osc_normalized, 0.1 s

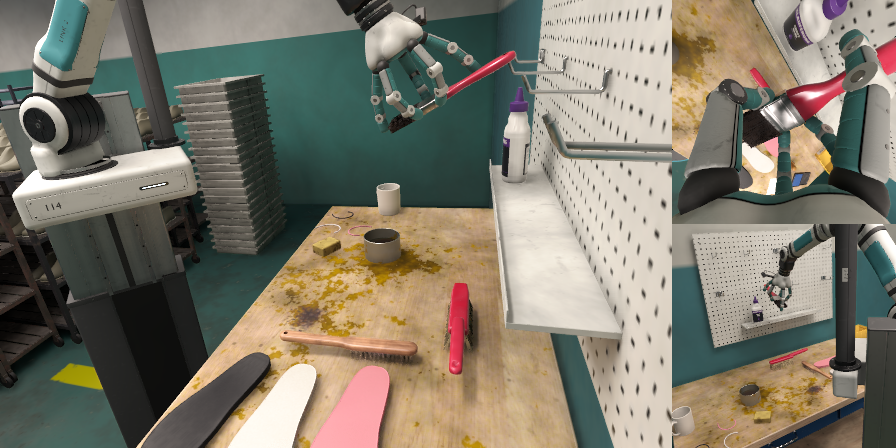R 486 589 448, 26 41 -87, 81 -59 -4, 52, tips 0 -32 146, 89 -29 145, 21 29 146, -20 28 146, -89 -29 145. Camera 1085 147 550, -85 36 -39, 42 90 -10

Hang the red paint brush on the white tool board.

[0.005, 0.006, -0.015, 0.000, 0.000, 0.000, 0.53, 0.000, 0.000, 0.000, 0.000, 0.000, 0.000, 0.000, 0.000, 0.000, 0.000, 0.000, 0.000, 0.000, 0.000, 0.000]
